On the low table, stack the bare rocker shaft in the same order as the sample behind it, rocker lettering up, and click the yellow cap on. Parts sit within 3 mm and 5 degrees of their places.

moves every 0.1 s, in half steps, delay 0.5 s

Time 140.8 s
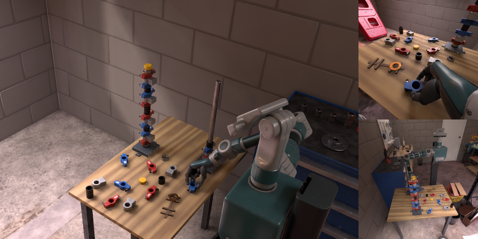C535 R533807570479586454409500542019t515523625i515570626m506544575r490540566l478539560e625716561

Ri503478493m500500497r500500497
R501494498m500500497r500500497l500500498
R501478498500502500500m500500497r500500497l500501498
R504454499502504501500
R517426505502508501500m500500497r500501498l500501498
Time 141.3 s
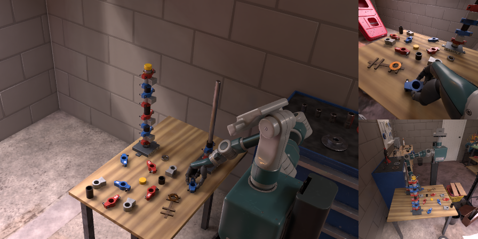C535 R533807570479586454409500542017t515525624i516569625m506544571r490540562l479539557e625716561

R530406512500510500500
R540400519500512500500
R544400522500512500500t503522494m500501498r499501499l500501499e558452460
R545400525498512499500
R545400525498514499500
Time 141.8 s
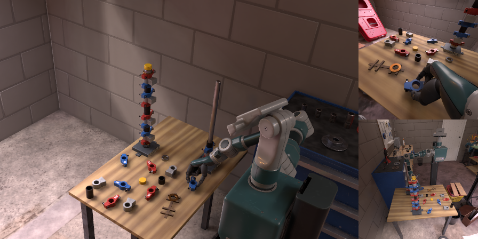C535 R534801571478587455410499543017t515524624i516568625m506544566r491540558l479540553e630710559

R547402527500514500500i502479493r500501499
R546402529500516500500
R546404531500518500500
R545404535500520500500
R542404538500520500500
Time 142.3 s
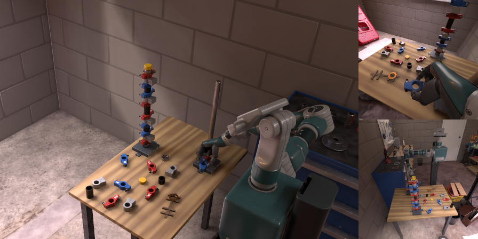C535 R546772578472587458417500555017t515524624i517568625m506545563r490541557l478542551e644697548

R539404541498522499500
R534404544498524499500
R529404545500522500500
R525404546500520500500
R521404547499518502500
